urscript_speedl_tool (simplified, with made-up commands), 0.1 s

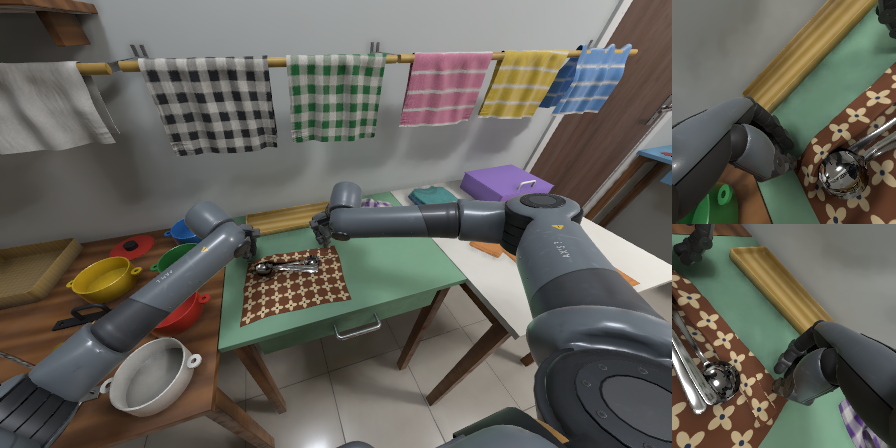R -37 507 516, 3 100 -9, -50 9 86, 6, tips 17 36 124, 25 58 125, 6 58 125, -13 40 67. L -259 508 463, 1 100 -8, 9 -8 -99, 6, tips 17 -36 124, 25 -58 124, 6 -58 124, -13 -40 67. Base. Head -17 40. Camera 1320, 0 64 77, 100 0 0

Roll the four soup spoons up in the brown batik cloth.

right: speedl(in_tool([0.015, -0.048, 0.004, 0.17, -0.03, -0.01]), a=5)
right: rq_move(238)
right: set_thumb([0.000, 0.000, 0.000])
right: set_index([0.000, 0.000, 0.000])
right: set_middle([0.000, 0.000, 0.000])
right: set_ring([0.000, 0.000, 0.000])
left: speedl(in_tool([0.016, 0.033, 0.004, -0.19, -0.02, 0.00]), a=5)
left: rq_move(239)
left: set_thumb([0.000, 0.000, 0.000])
left: set_index([0.000, 0.000, 0.000])
left: set_middle([0.000, 0.000, 0.000])
left: set_ring([0.000, 0.000, 0.000])
set_base([0.000, 0.000, 0.00])
set_head([0.00, 0.00])
